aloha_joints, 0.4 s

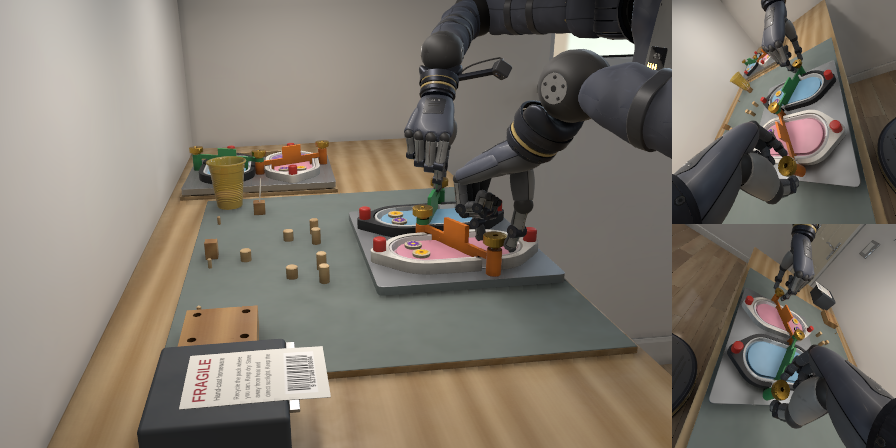R joints 88 60 -101 125 82 -44 -1, 419 -127 75, 0 -1 -100, 39 92 -1, 19, tips 15 23 124, 15 70 125, 7 44 71, -10 40 62, -21 40 55. L joints 49 60 -57 128 72 -62 1, 417 144 76, 0 1 -100, -50 87 0, 18, tips 15 -23 125, 15 -70 125, 6 -43 72, -10 -40 63, -22 -40 57. Torso joints 637. Base. Camera 682 869 360, -8 -94 -33, -99 10 -3
[0.861, 1.043, -0.993, 2.241, 1.249, -1.089, 0.025, 0.19, 0.015, -0.023, 0.125, 0.015, -0.070, 0.125, 0.006, -0.043, 0.072, -0.010, -0.040, 0.063, -0.022, -0.040, 0.057, 1.533, 1.040, -1.760, 2.189, 1.432, -0.766, -0.011, 0.19, 0.015, 0.023, 0.124, 0.015, 0.070, 0.125, 0.007, 0.044, 0.071, -0.010, 0.040, 0.062, -0.021, 0.040, 0.055, 0.637, 0.000, 0.000, 0.000]

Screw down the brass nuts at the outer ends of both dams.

[0.689, 0.890, -0.872, 2.411, 0.690, -1.478, 0.830, 0.13, 0.015, -0.029, 0.125, 0.015, -0.065, 0.125, 0.006, -0.043, 0.074, -0.010, -0.040, 0.065, -0.022, -0.040, 0.059, 1.416, 0.921, -1.587, 1.931, 1.966, -1.067, -0.993, 0.13, 0.016, 0.029, 0.124, 0.015, 0.065, 0.125, 0.006, 0.044, 0.075, -0.010, 0.040, 0.067, -0.021, 0.039, 0.060, 0.636, 0.000, 0.000, 0.000]
